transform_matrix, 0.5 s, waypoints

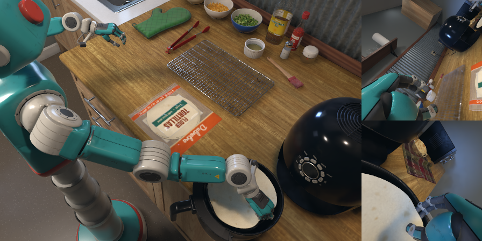R 320 -534 121, 1 -10 -100, 14 -99 10, 15, tips 10 19 82, 16 43 83, 4 43 83, -6 27 43, -14 26 39. L 378 149 232, 40 -41 -82, -58 58 -57, 17, tips 10 -17 82, 16 -44 82, 4 -44 83, -7 -27 43, -14 -26 39. Camera -5 -561 855, 41 43 -81, 73 -68 1
right matrix: 0.990 0.137 0.012 0.320 0.138 -0.986 -0.095 -0.534 -0.001 0.096 -0.995 0.121; gripper: 0.015; thumb: 0.010 0.019 0.082; index: 0.016 0.043 0.083; middle: 0.004 0.043 0.083; ring: -0.006 0.027 0.043; little: -0.014 0.026 0.039
left matrix: -0.710 -0.577 0.403 0.378 -0.704 0.581 -0.409 0.149 0.002 -0.574 -0.819 0.232; gripper: 0.017; thumb: 0.010 -0.017 0.082; index: 0.016 -0.044 0.082; middle: 0.004 -0.044 0.083; ring: -0.007 -0.027 0.043; little: -0.014 -0.026 0.039

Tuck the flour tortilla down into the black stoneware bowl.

right matrix: 0.968 0.251 0.023 0.320 0.252 -0.962 -0.108 -0.526 -0.005 0.110 -0.994 0.155; gripper: 0.029; thumb: 0.010 0.012 0.082; index: 0.016 0.050 0.083; middle: 0.004 0.050 0.083
left matrix: -0.710 -0.576 0.404 0.378 -0.704 0.581 -0.408 0.150 0.001 -0.575 -0.818 0.232; middle: 0.005 -0.045 0.082; little: -0.014 -0.026 0.038
